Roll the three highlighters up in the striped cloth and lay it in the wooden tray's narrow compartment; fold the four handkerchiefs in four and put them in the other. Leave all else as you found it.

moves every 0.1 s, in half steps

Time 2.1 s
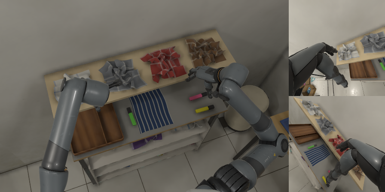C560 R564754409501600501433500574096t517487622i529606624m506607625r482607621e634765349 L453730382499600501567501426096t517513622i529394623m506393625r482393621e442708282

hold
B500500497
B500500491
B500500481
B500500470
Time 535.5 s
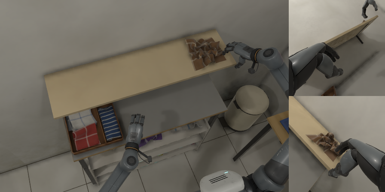C560 R611776461484597520442474577070t517504624i527590625m506590625r484590621e649725348 L505822396513562578495579438035t517479624i526427624m506427625r485427621e446811272

L543540469484490503500e487478525
L531540466483490505500e490478522
L519538464483490505500e490478517
L512536466483492505500e491482514
L506530472485494505500e494486511
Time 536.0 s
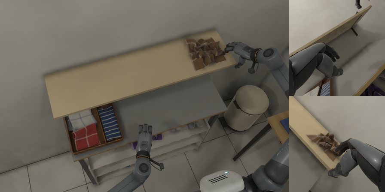C560 R611776461484597520442474577070t517504624i527590625m506590625r484590621e649725348 L513833386505573568499569427035t517479624i526427624m506427625r485427621e443806277

L503522480490494505500e495488509
L503514486492496504500e497492508
hold
hold
hold
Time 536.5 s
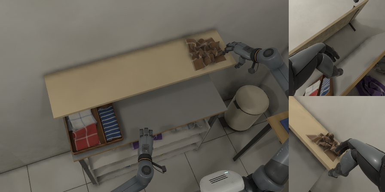C560 R611776461484597520442474577070t517504624i527590625m506590625r484590621e649725348 L513837383501577564499564423035t517479624i526427624m506427625r485427621e442804279

L514490507t500501500m500499500r500499500
L531476515t500503500i500498500m500497500r500497500
L548462526500498500500
L560452534497498501500i500498500e527528580
L563448537496498501500t500502500i500498500m500498500r500498500e533520592
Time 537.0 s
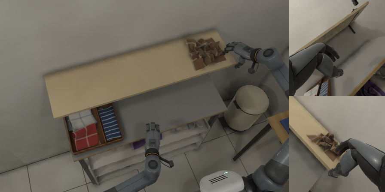C560 R611776461484597520442474577070t517504624i527590625m506590625r484590621e649725348 L522829389500577564500564423040t517481624i526425624m506425625r485425621e446810290

L561444537496498501500t500503500i500498500m500498500r500498500e537514592
L559442536496498501500i500498500m500498500r500498500e544508590
L559440536496498501500i500498500m500498500r500498500e547500589
L557438537496498501500t500502500i500498500m500498500r500498500e550494586
L552438538496500501500t500502500i500498500m500498500r500498500e550482581
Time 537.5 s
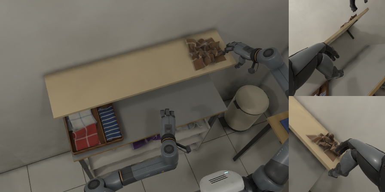C560 R611776461484597520442474577070t517504624i527590625m506590625r484590621e649725348 L538814399499580560502560420046t517484624i526422624m506422625r485422621e459811315

L551434535494500500500t500503500i500497500m500497500r500497500e549474577
L548430532492500499500e549468571
L544426531492500499500t500503500i500497500m500497500r500497500
L541426529492500499500
L541426529489500500500t500503500i500497500m500498500r500497500
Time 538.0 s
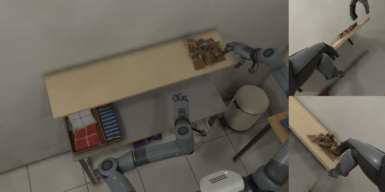C560 R611776461484597520442474577070t517504624i527590625m506590625r484590621e649725348 L551795408499585553502553415053t516488624i527419624m506418625r484418621e473802334

L542426532489500500500r500498500
L543426534489500500500t500503500i500497500m500497500r500497500e555440549
L543434539487500500500m500498500
L545452552485500499500t500504500i500497500m500496500r500497500
L547472564485500499500t500502500m500498500e564446529
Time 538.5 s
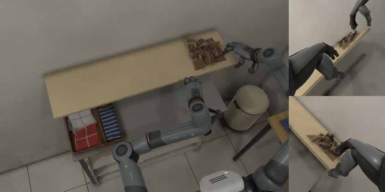C560 R611776461484597520442474577070t517504624i527590625m506590625r484590621e649725348 L563778419499591541502541409060t516491624i527415624m506415625r484415621e489787347

L542488574485500499500t500503500i500497500m500497500r500497500e548430521
L534494582486500497500e543418517
L524496587488500498500t500503500i500497500m500497500r500497500e551434512
L516496586491500497500e559454506
L509498571494500498500t501502500m500498500
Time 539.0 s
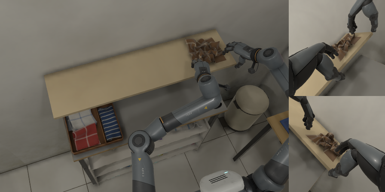C560 R611776461484597520442474577070t517504624i527590625m506590625r484590621e649725348 L572776440499596527502527404068t516495624i527411625m506411625r484411621e505769351

L503500550498500499500
L499500527
Lt500501500
hold
hold
